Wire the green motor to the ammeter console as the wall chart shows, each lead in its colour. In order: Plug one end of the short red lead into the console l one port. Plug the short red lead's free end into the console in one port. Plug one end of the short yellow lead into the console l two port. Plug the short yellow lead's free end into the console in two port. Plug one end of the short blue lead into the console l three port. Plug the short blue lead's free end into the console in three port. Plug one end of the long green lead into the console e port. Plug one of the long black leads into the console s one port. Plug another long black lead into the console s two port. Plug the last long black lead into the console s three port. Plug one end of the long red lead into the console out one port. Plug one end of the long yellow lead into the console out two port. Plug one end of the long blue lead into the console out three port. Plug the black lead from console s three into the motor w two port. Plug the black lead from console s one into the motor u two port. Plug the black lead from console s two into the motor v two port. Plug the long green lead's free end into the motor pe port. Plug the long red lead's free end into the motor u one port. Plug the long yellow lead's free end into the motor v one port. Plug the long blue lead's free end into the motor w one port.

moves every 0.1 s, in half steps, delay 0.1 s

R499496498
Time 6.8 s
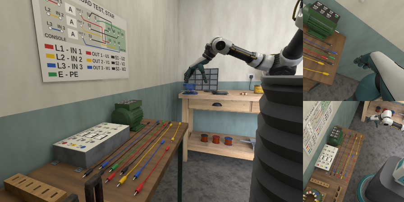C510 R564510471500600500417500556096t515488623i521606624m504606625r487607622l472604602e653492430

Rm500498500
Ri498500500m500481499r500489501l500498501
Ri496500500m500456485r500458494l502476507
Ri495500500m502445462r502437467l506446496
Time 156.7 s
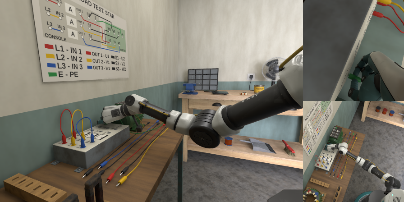C510 R440557438445540573420502439000t516538604i518563607m506545563r490543556l478542551e545543366

R499460496484500490500
R499464496482500489500t502503502i500496501m500499511r500497510l501497508
R499472498489500493500
R500484498i500495500
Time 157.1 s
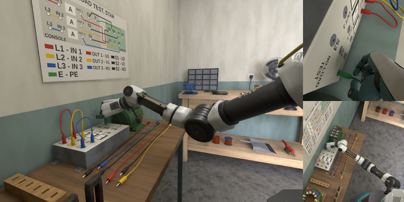C510 R440551438448551569421500439000t516538605i518562608m506544565r490542558l478541553e541537367

R501492496i501494500
R501492496500500500500t500502500
R501494496t500503500i501495500m500500501
R503498497i501494499
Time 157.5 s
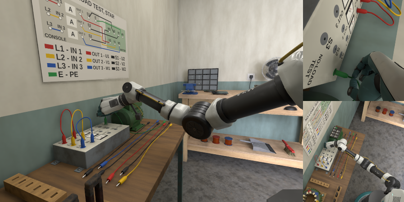C510 R439550438448552568421500439000t518540607i519556609m506543574r490540566l479539559e540536368

R503506497t500504499
R503512497t500501498i500498498
R500522498t501512492i502488492m500500498r500500499l500501499
R500530500t503522484i504480484m500500497r500500497l500500498
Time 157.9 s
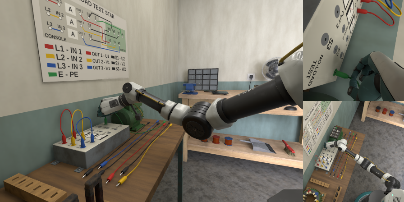C510 R439550438448552568421500439000t518541607i519554609m506543574r490540566l479539559e540536368

R498534500t505527478i506475478m500500497l501500497
R498536500t506525480i506476479m500500497r500500497l501501497
R498542500i506476480m500500497r500500497l501501497
R500546502t507524481m500500497
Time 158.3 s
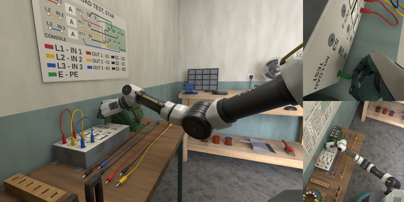C510 R439553438448551568420500439000t516544605i519553607m506543570r490540562l479540556e538536367

R503548503m500500497r500500497l500500498
R506552501m500500497l500500498
Rm500500497r500501497l500500498
R504552499m500500497l500501498
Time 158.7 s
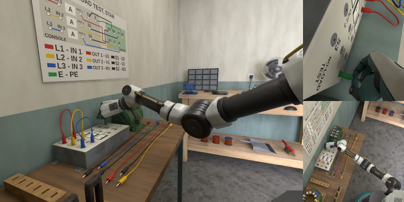C510 R438553438447550568420499439000t516544604i519553607m507544567r490540560l479540554e538535367

Rm500500497r500501498
Rm500501498r500501498
Rl500501499
Rm500501499r500501499
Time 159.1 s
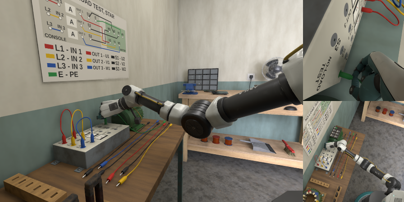C510 R438553438447550568420499440000t515544604i519553607m507545563r490542556l478542551e538535367

Rr500501499
R504546499t506521484i505478484m500500501r500501500l500500501
R502536499t504509494i502489493m500499505r500498502l501498502
R503522497t502493500i499504499m500499509r500498505l501497505
R506506493t502487503i498510501m500500506r500498509l501498507
R509492488t503486503i498511501m500500506
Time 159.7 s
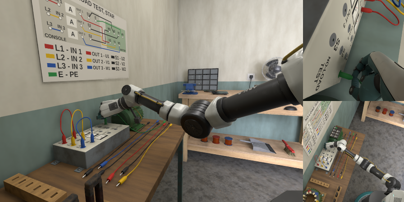C510 R438553438448552568420500439000t515542604i520554606m507544568r490540558l479540553e538535367

R514480479t504488504i498509502m500499503
R517468471t501496500i500503501m500500503l500500502
R520470468498502500500t500501499i500499500
R523472466492506500500
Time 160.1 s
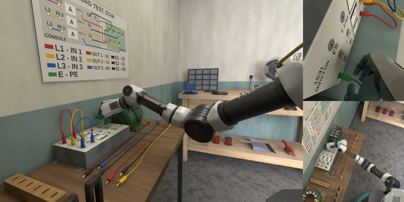C510 R440552435449553568421500439011t518528608i517565608m507543573r490540566l479539559e542539367

R524478463482510498500
R527486457476514496500i500499500
R529492451470518497500
R531500450466520496500
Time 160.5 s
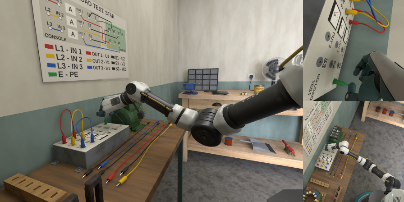C510 R445548428454560565417495445008t518530606i518564608m507544574r490540566l479539560e548543367

R531502450466520496500
R531504450466520496500
R529506448466520496500
R529504449464520495500
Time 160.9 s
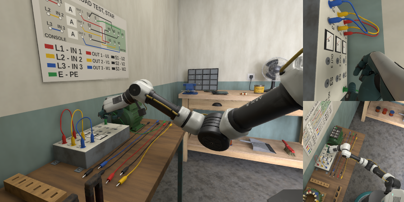C510 R452549418464576555410486459008t518531606i518563608m507544574r490540566l479539560e553546367

R529506449464520495500
R531508450466520496500
R531510448466520496500
R531510448466520496500
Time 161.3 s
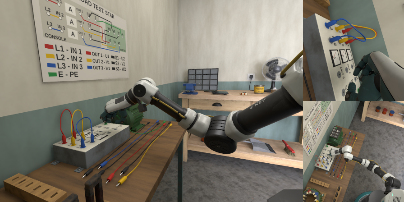C510 R458552407473588539405481477008t518531606i518563608m507544574r490540566l479539560e558549367

R531510448464520495500
R531512450466520496500
R529512449466520496500
R529514449466520496500
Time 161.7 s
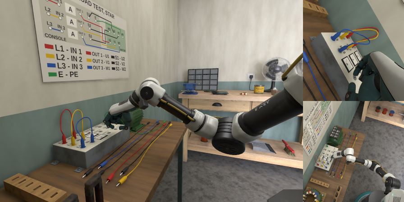C510 R464555396480596520402480496008t518531606i518563608m507544574r490540566l479539560e564550368

R531514450464520495500
R531516450464520495500
R531516448466520496500
R529518448466520496500
